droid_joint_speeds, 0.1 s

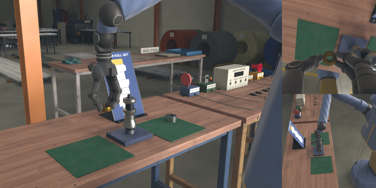R joints 125 12 -128 100 -55 28 -92, 765 7 180, 0 0 -100, -5 -100 0, 33, tips 0 -28 176, 15 27 178, -15 28 178. Torso joints 646. Base. Camera -11 777 508, 59 -76 -25, -79 -61 1

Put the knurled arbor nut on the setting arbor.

[0.05, 0.18, 0.08, 0.04, -0.18, 0.07, -0.82, 0.88, 0.000, 0.000, 0.000, 0.000, 0.000, 0.000, 0.000, 0.000, 0.000, -0.011, 0.000, 0.000, 0.00]
